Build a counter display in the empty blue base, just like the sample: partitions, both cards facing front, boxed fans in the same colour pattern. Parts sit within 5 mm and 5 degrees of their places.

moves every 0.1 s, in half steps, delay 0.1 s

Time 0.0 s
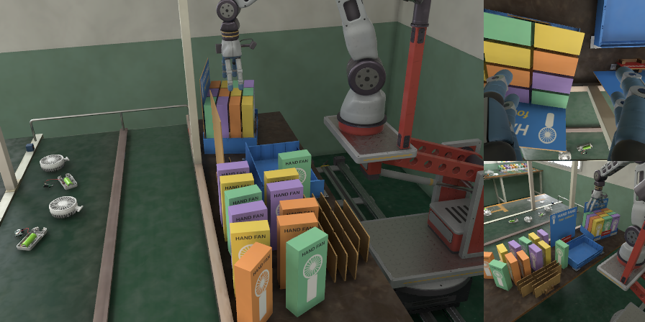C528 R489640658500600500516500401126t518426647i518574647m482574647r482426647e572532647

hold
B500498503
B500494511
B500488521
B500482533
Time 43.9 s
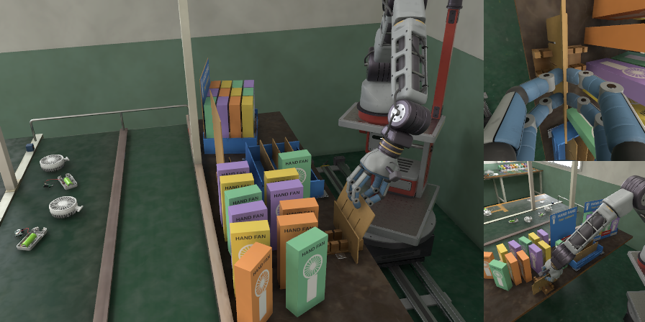C528 R573670509456589492412455484000t518493646i518507645m482506645r482493646e614558591

R490406549504482498500
R487418567506474496500
R482432584508468495500
R481444592510466495500
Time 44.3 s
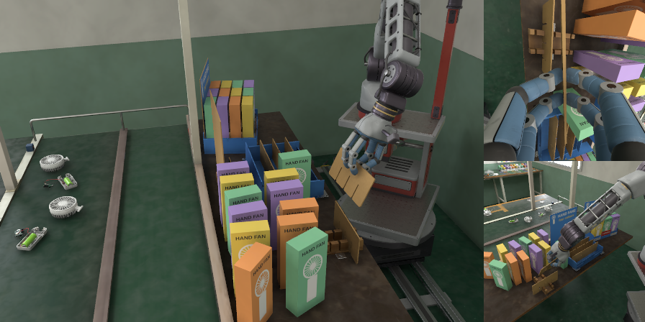C528 R571653522460591487415458467000t518493646i518507645m482506645r482493646e614544608

R479452596510464493500
R481456596510464493500
R481456594510464493500
R481458592510462495500
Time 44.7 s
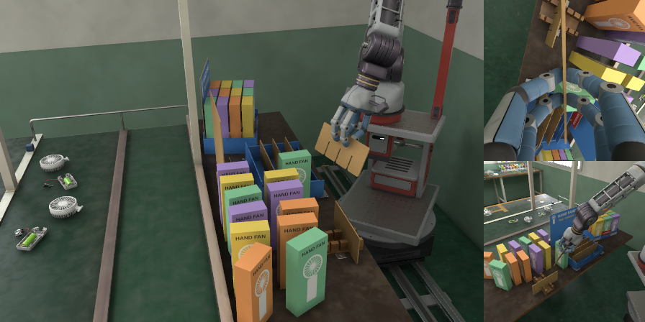C528 R567643542468593483425464444000t518493646i518507645m482506645r482493646e615534629

R477462592510462495500
R475472592510464493500
R469486591510464493500
R465498587510462493500
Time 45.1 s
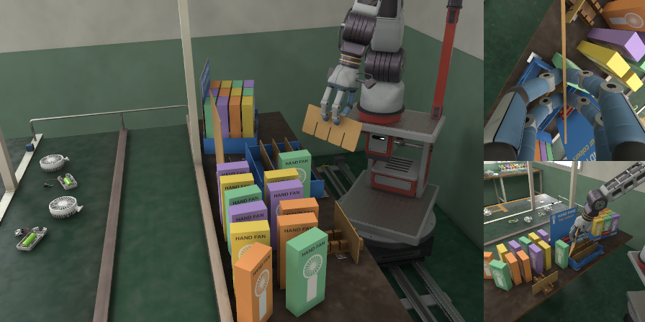C528 R562637561476595481442471424000t518493646i518507645m482506645r482493646e617529645

R458512584510462495500
R454524582510462495500
R448538578510462495500
R444548577510464495500t500514493i500484493m500485493r500519490
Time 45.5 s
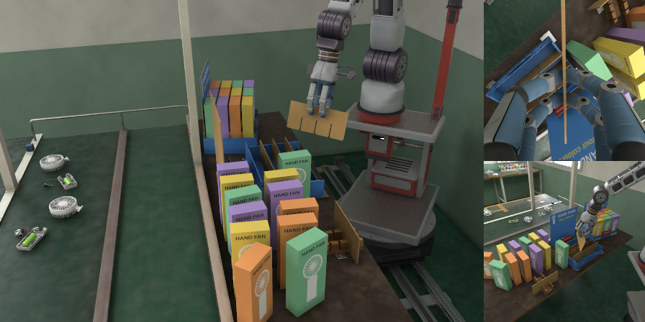C528 R552641578486597482464478409000t518493646i518507645m482506645r482493646e614528650

R442554577510464495500
R444554577510462495500
R444554577510462495500
R444554577508462495500
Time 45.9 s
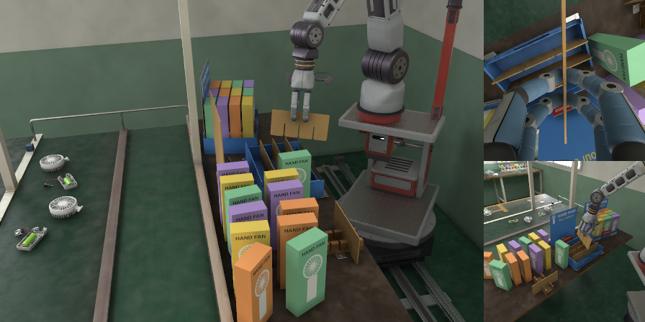C528 R540653594494599485488484402000t518493646i518507646m482507645r482493646e604531648

R444558575508464495500
R445558570510466495500
R456556556508472495500
R471548538506480498500
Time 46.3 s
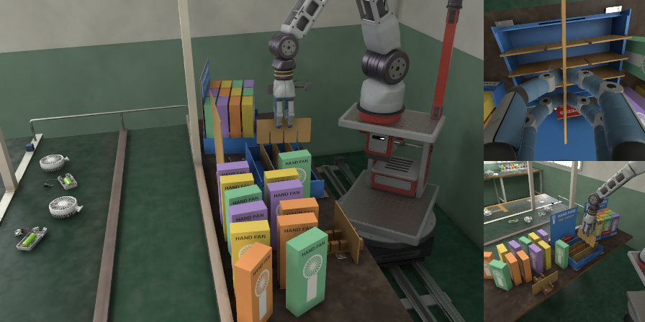C528 R529665609501599489512489401000t518493646i518507646m482507645r482493646e589535646

R487530519504490500500
R496510506
R500500500
hold
hold
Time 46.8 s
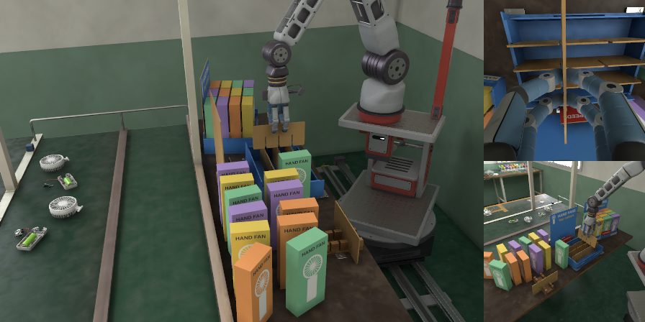C528 R528669611502600491516491402000t518493646i518507646m482507645r482493646e586537645

R500500500
R500500500502500500500
R500502498508498501500
R500506496510498501500
R500512498506498502500
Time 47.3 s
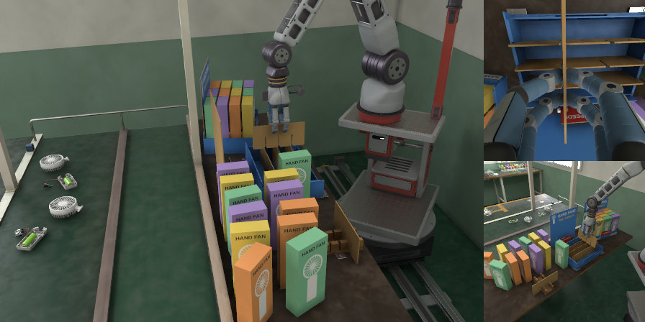C528 R528669611501600495517495402000t518493646i518507646m482507645r482493646e586537644

R500518500
R500522500502500500500
R500526500
R500532500
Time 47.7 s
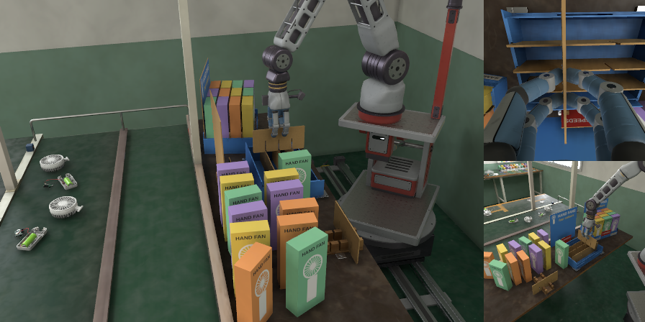C528 R527674611501600497517497402000t518493646i518507646m482507645r482493646e583539642

R500536500
R500540500
R500540500
R500538500
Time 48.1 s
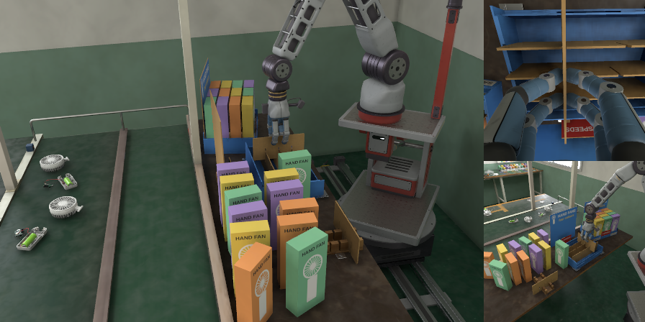C528 R527682611501600497517497402000t518493646i518507646m482507645r482493646e577543640

R500530500t500514492m500486494r500520489
hold
hold
hold
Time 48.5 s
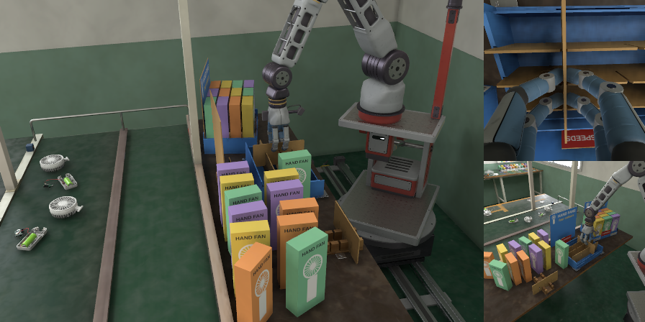C528 R527686611501600497517497402000t518494646i518507646m482507646r482493646e575545638

R500500500
R500508500t500507497i500492497m500492497r500510495
R500522500t500500501i500499500m500499500r500501500
R500532500t500499500i500501500m500501500r500499500
R500534500
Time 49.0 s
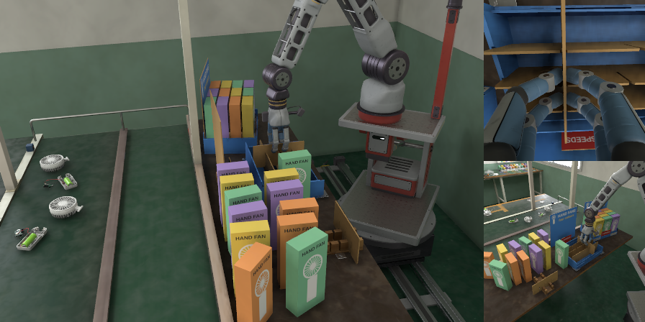C528 R527689611501600497517497402000t518492647i518508646m482508646r482492647e572546637

R500526500t500500499i500501500m500501500r500500499
R500514500t500499499r500500499
Rt500496499i500504499m500505499r500496499
Ri500505500r500495500
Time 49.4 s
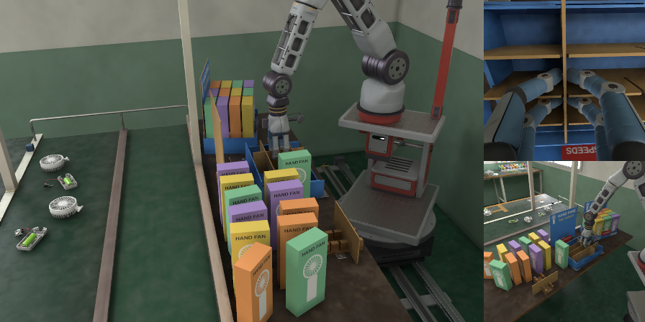C528 R528693611501600497517497402003t518491646i518509646m482509646r482491646e570548636

R500484500t500497500i500503500m500503500
R500454500i500502501
R504426494500502500500m500501501
R505408482500508500500t500499501
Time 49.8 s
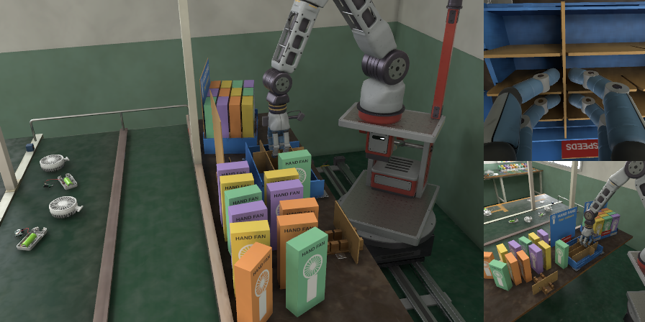C528 R528687611501600497517497402010t518487646i518513646m482513646r482486646e576544638

R511404465502514500500
R520410448502522498500
R525426430502530498500
R528442420504536498500
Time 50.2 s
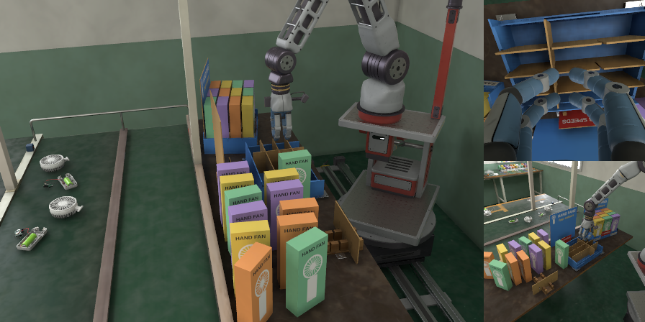C528 R531668603501600497505497400012t518486647i518514647m482513646r482486646e589537640

R529452415504538496500
R529456413502538496500
R529458413502538496500
R529460413504538498500
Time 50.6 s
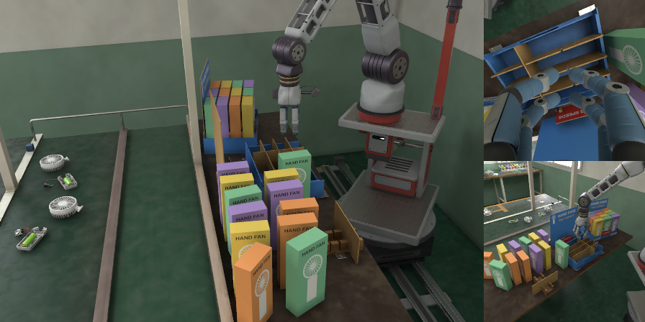C528 R537657585502600500478500403012t518486647i518514647m482513646r482486646e593537634

R529464413504538498500
R531470413502536496500
R531482413502536496500
R529494413502538498500
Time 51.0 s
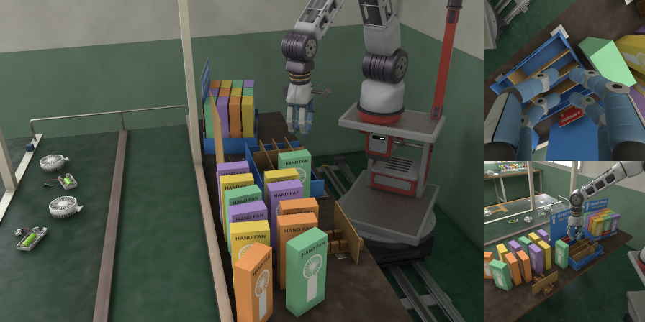C528 R544650567505600501453503412012t518486647i518514647m482513646r482486646e595539627

R529508413504538498500
R529520413502538498500
R531534411502538496500
R531546413502538496500
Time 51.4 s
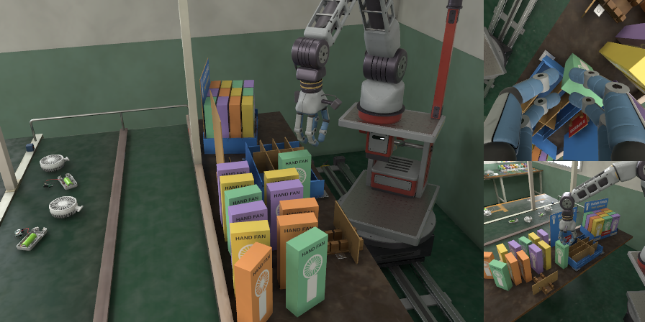C528 R550653549506600502430506429012t518486647i518514647m482513646r482486646e594546615

R529554413502538498500
R529556413502538498500
R531558413502536498500
R531558413502536498500
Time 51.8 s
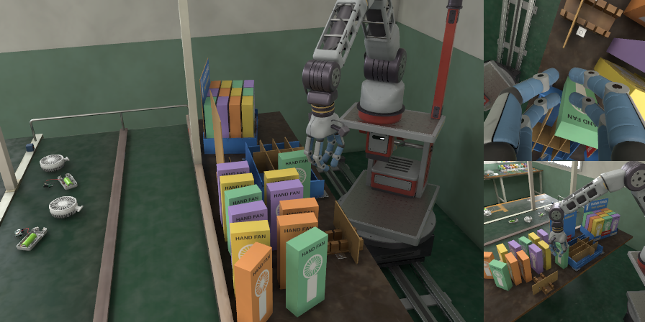C528 R557664530509600503414510450012t518486647i518514647m482513646r482486646e592557600

R529558415502538498500
R529562415502538498500
R526560426502532498500
R518556444502522498500
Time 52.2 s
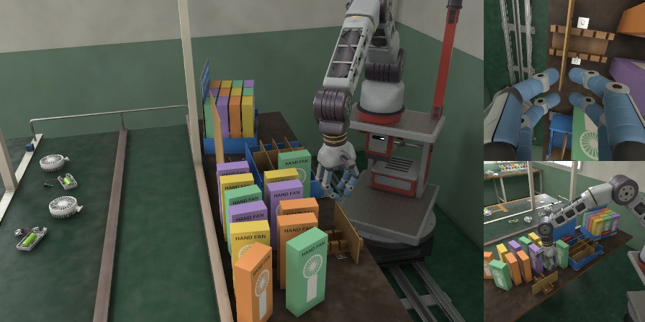C528 R564677513512599503404512475012t518486647i518514647m482513646r482486646e592571586

R510540469500514500500
R505520488
hold
hold
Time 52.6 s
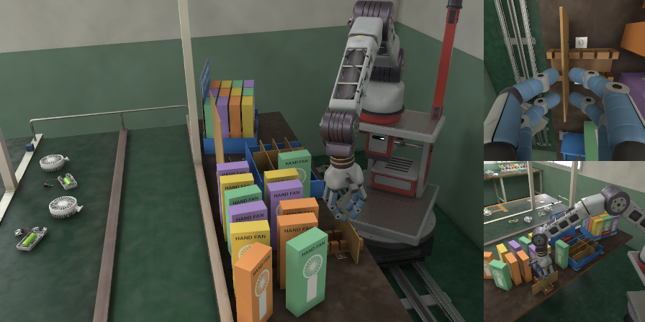C528 R566683507512599502402512484012t518486647i518514647m482513646r482486646e592576583

R500500500
R502508500
R506522500
R506534502
R504542500
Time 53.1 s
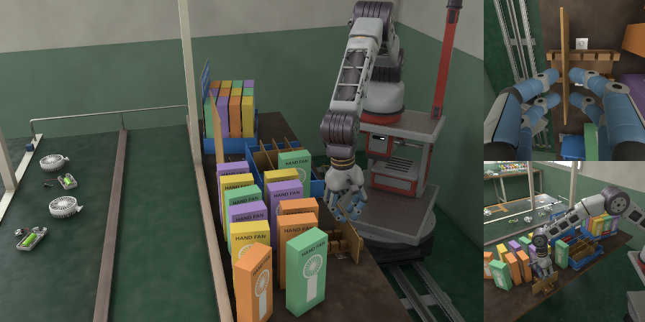C528 R567686507512599502402512484012t518486647i518514647m482513646r482486646e592577582

R502534500
R500518500
hold
hold
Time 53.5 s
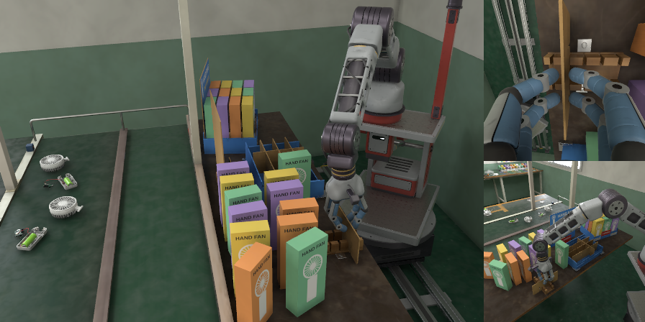C528 R567692507512599502402512484012t518486647i518514647m482513646r482486646e591579581

hold
Rt500504500i500497500m500498501r500502501
Rt500505500i500495500m500496501r500504501
Rt500506500i500495500m500495500r500505500
Rt500505500i500495500m500494500r500506500
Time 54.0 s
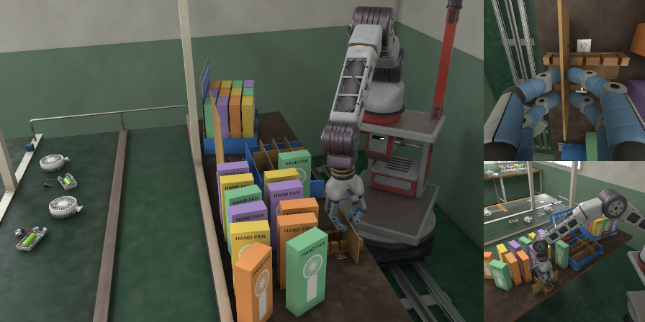C528 R567692507512599502402512484003t518491647i518510647m482510647r482489647e591579581

Rt500505500i500495500m500494500r500506500
Rt500502499i500498499m500498499r500501499
Rt500506497i500491496m500491496r500508496
Rt500511494i500484492m500484492r500515492
Rt500514492i500480489m500480489r500519490
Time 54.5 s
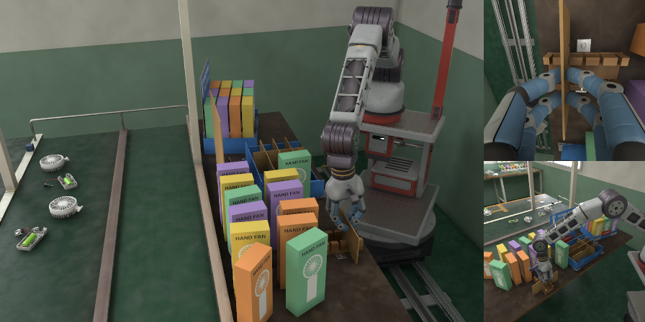C528 R567692507512599502402512484000t518494647i518508646m482507647r482493646e591579581

Rt500514493
Ri500481490m500482490
hold
R500482500
R500452500
R500418502
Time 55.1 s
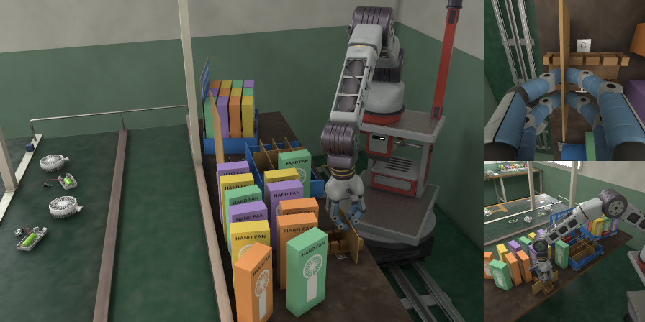C528 R567690507512599502402512484000t518494646i518507646m482507646r482493646e592577582

R498398504500498500500
R495388512500494500500
R490388523500488500500
R483394537500480500500
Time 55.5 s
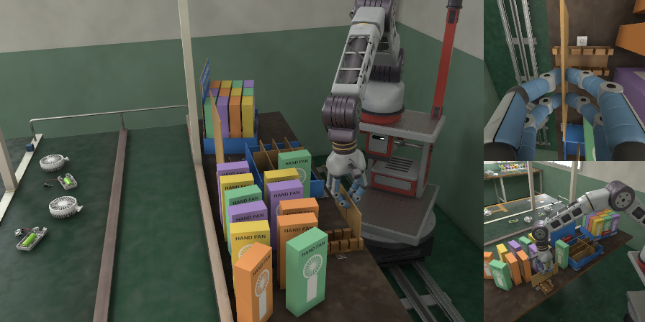C528 R566668509512599502403512481000t518494646i518507646m482507646r482493646e594566589

R478402552500472500500
R473410562498464500500
R471416568498462502500
R470422573498460502500
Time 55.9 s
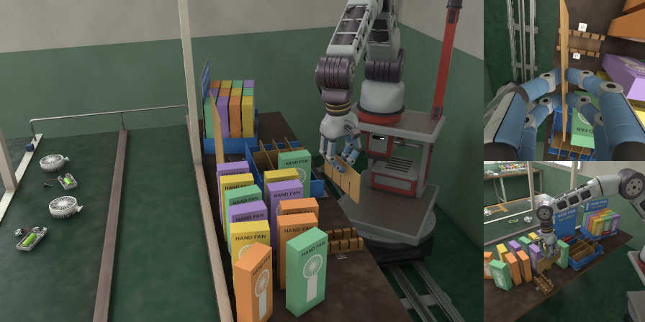C528 R561648520511599502409511460000t518494646i518507646m482507646r482493646e595554601

R472424572500460502500
R469426571500460502500
R471432570500460502500
R470446573498460502500
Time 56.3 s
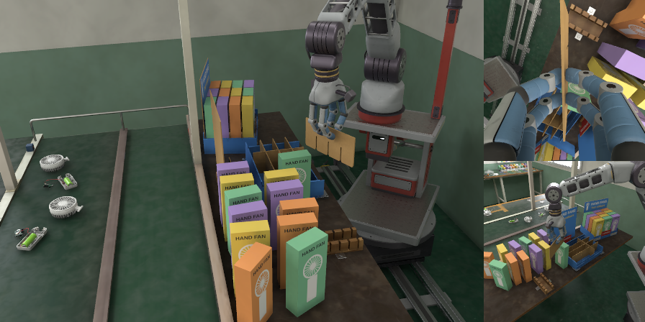C528 R555632535508600504424508435000t518494646i518507646m482507646r482493646e597545614

R469464571498460502500
R469486571500460500500
R471508570500460500500
R470532573498460502500
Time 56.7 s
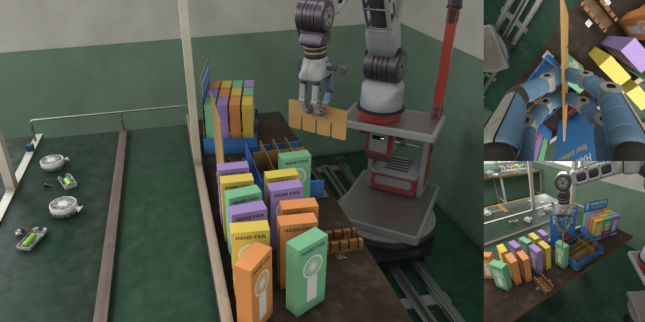C528 R548626550506600504446507416000t518494646i518507646m482507646r482493646e598540624

R472552572498460502500
R469570571498462502500
R469578571498462502500
R471580570498460502500
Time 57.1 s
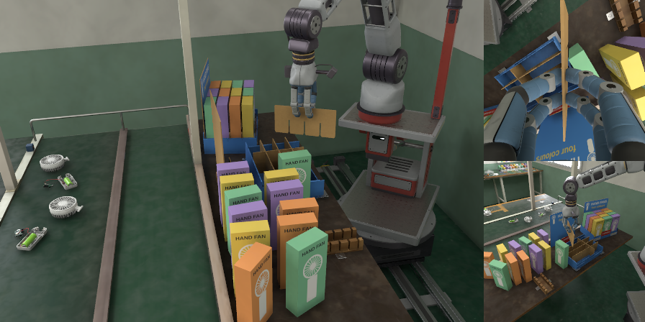C528 R541638565504600504472505404000t518494646i518507646m482507646r482493646e596538630

R471580570498460502500
R471582570498460502500
R471584570498460504500
R475580560500466502500
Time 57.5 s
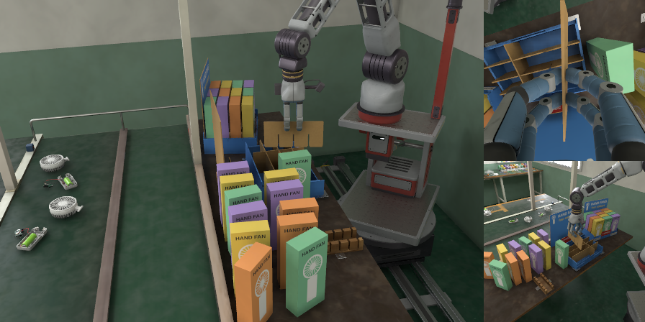C528 R535655579502600503500503400000t518494646i518507646m482507646r482493646e591539632

R482570546500476502500
R488550527500484502500
R497524512
hold
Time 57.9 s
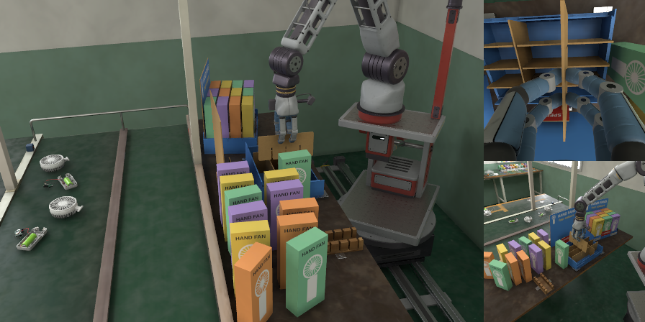C528 R531668588500600503517503401000t518494646i518507646m482507646r482493646e586541631

hold
hold
R500502498504498502500
R500506498508498501500
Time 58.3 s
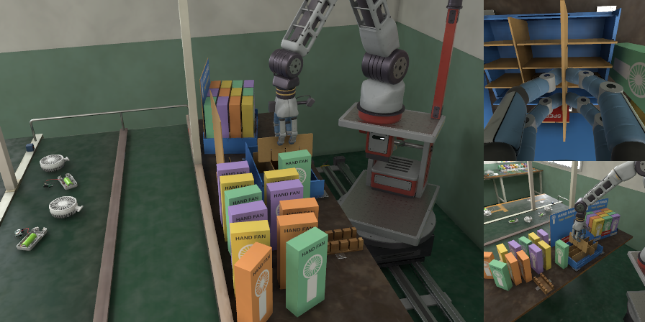C528 R531668588499600504517504402000t518494646i518507646m482507646r482493646e586541631

R500514498
R500522500
R500532500
R500536500r500517492
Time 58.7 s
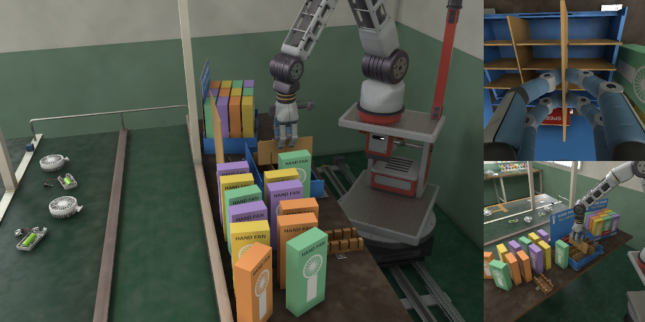C528 R531673588499600506517506402000t518494646i518507646m482507646r482493646e584543628

R500540500
R500544500
R502546500
R500542500
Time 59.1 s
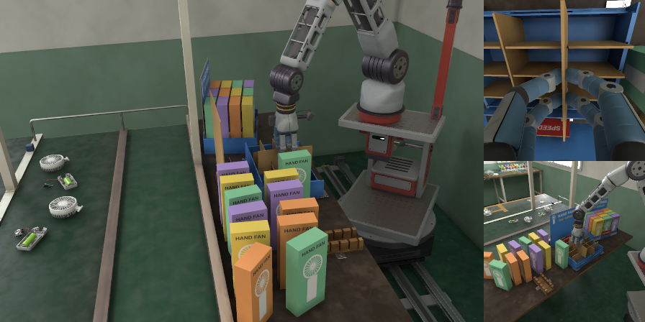C528 R532682588499600506517506402000t518494646i518507646m482507646r482493646e580547625

R500526500
hold
hold
hold
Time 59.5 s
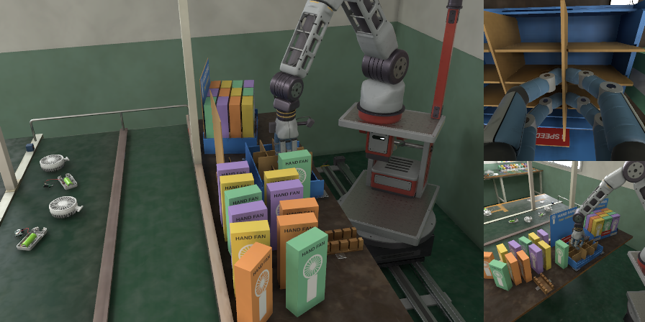C528 R532685588499600506517506402000t518494646i518507646m482507646r482493646e578549623

R500514500t500510495i500486493m500486493r500513494
R500528500t500504498i500495498m500495498r500505498
R500536500t500499500i500501500m500501500r500499500
R500532500
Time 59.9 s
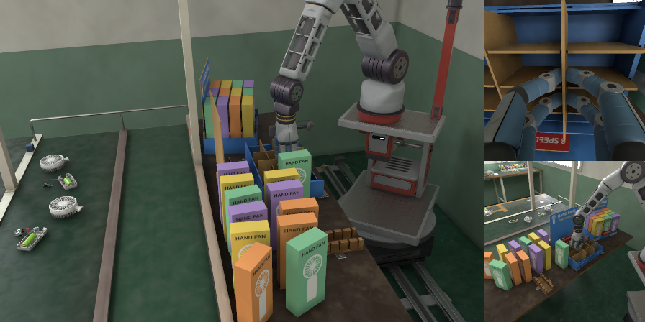C528 R532690588499600506517506402000t518493647i518509647m482508647r482492646e576551621

R500520500t500499500r500499500
Ri500500499m500500499
Rt500497500i500503500m500503500r500497500
R500496500t500494500i500506500m500506500r500495500
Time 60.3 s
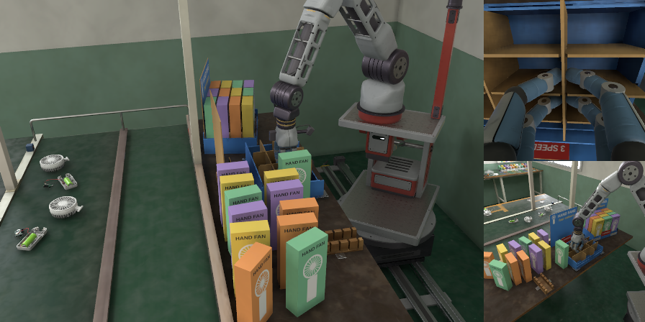C528 R532692588499600506517506402003t518491647i518510646m482509646r482490646e575552620

R500470500i500505500m500505500
R498438500500504500500t500497500i500502500m500503500
R494410500500512500500r500499500
R488398501500522500500
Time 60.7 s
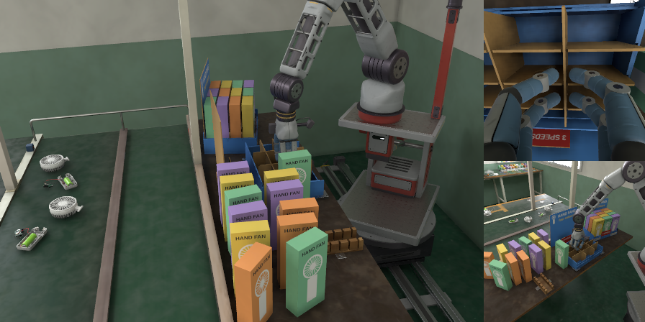C528 R531681588499600506514506401012t518486647i518514646m482514646r482486646e580547625

R484398501500530500500
R482408501500536500500
R480420502498538500500
R480430502498540500500
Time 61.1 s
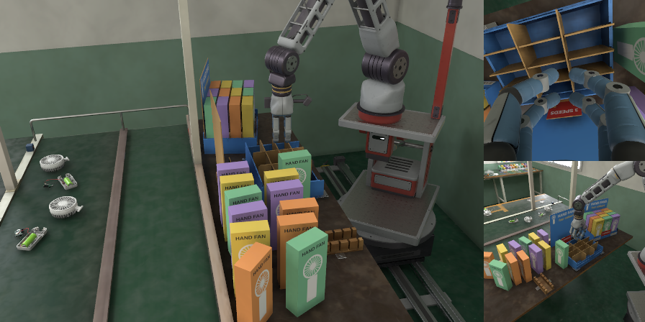C528 R527661588500600505490505401012t518486647i518514646m482514646r482486646e587540632

R480436502500540500500
R480440502500538502500
R478442502498538502500
R476444502498540500500
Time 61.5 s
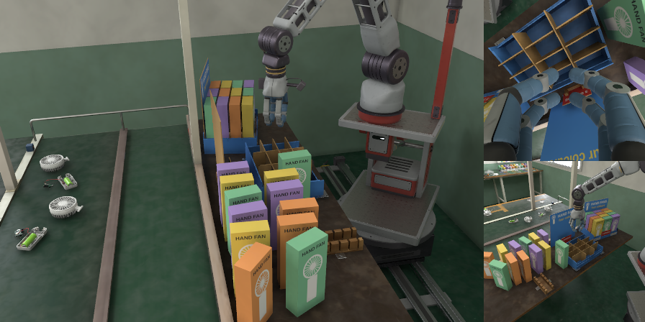C528 R523648588500600504462504408012t518486647i518514646m482514646r482486646e589538636

R472448502500540500500
R468450503500538500500
R464454503498538502500
R458456503498538502500
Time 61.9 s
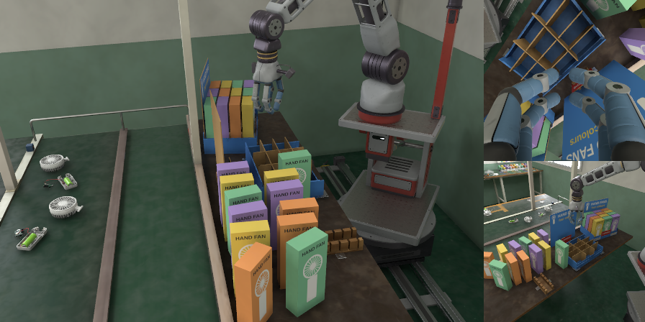C528 R517637589501600503437503422012t518486647i518514646m482514646r482486646e588538638

R452462504498540500500
R444468502498540500500
R436472505500538502500
R430476503500538502500
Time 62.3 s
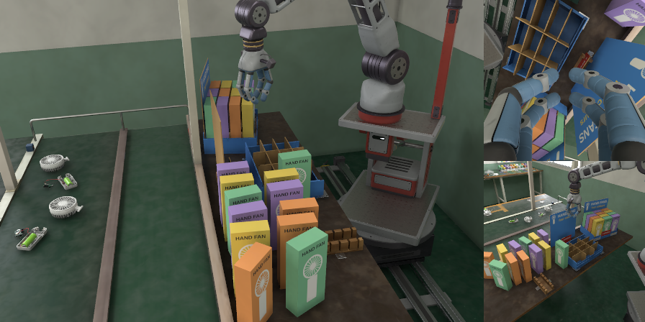C528 R505630589501600502418502443012t518486647i518514646m482514646r482486646e582541637

R422482504498538502500
R416488505498538502500
R414496507498538500500
R418506506498538500500
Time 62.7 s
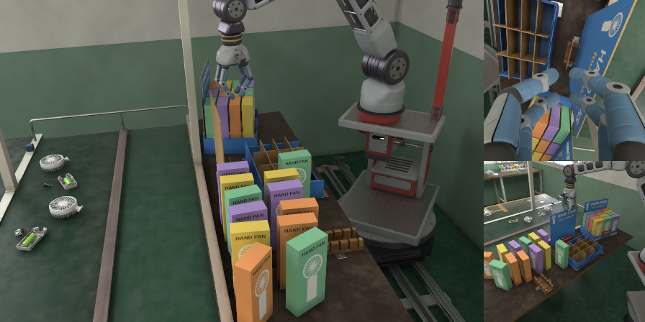C528 R488627590501600501405501468012t518486647i518514646m482514646r482486646e571548635

R434522505498530502500
R456534501500520502500
R478526500500512502500
R492512501
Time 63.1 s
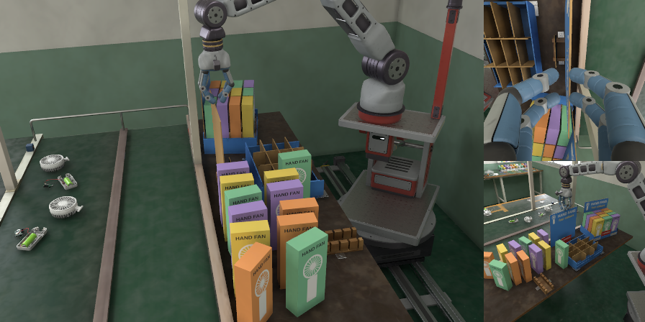C528 R478633591501600500401501484012t518486647i518514646m482514646r482486646e562555633

hold
hold
R498514498500498500500
R494528496
